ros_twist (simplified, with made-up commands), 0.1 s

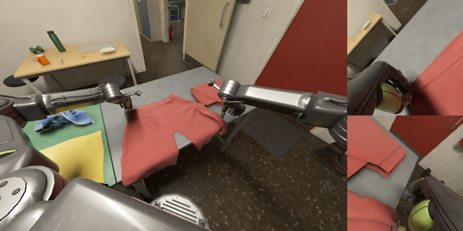R 579 -112 880, 1 0 -100, 76 -65 0, 42, tips 15 18 124, 21 75 125, 4 76 125, -13 76 122, -28 78 109. L 486 427 837, 0 0 -100, -86 -51 0, 4, tips 16 -40 122, 21 -57 124, 4 -61 125, -12 -61 122, -28 -63 109. Base. Head 18 48. Camera 99 27 1327, 64 21 -74, 31 -95 0

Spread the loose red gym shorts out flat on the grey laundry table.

right_twist: {linear: {x: -0.002, y: -0.004, z: -0.009}, angular: {x: 0.00, y: 0.00, z: 0.00}}
right_gripper: {position: 0.042}
right_thumb: {thumb_x: 0.000, thumb_y: 0.000, thumb_z: 0.000}
right_index: {index_x: 0.000, index_y: 0.000, index_z: 0.000}
right_middle: {middle_x: 0.000, middle_y: 0.000, middle_z: 0.000}
right_ring: {ring_x: 0.000, ring_y: 0.000, ring_z: 0.000}
right_little: {little_x: 0.000, little_y: 0.000, little_z: 0.000}
left_twist: {linear: {x: 0.000, y: -0.003, z: -0.007}, angular: {x: 0.00, y: 0.00, z: 0.00}}
left_gripper: {position: 0.003}
left_thumb: {thumb_x: -0.017, thumb_y: 0.108, thumb_z: 0.038}
left_index: {index_x: 0.000, index_y: -0.053, index_z: 0.020}
left_middle: {middle_x: 0.000, middle_y: -0.014, middle_z: 0.010}
left_ring: {ring_x: 0.000, ring_y: 0.036, ring_z: 0.000}
left_little: {little_x: -0.002, little_y: 0.036, little_z: 0.000}
cmd_vel: {linear: {x: 0.000, y: 0.000}, angular: {z: 0.00}}
head: {pan: 0.00, tilt: 0.00}
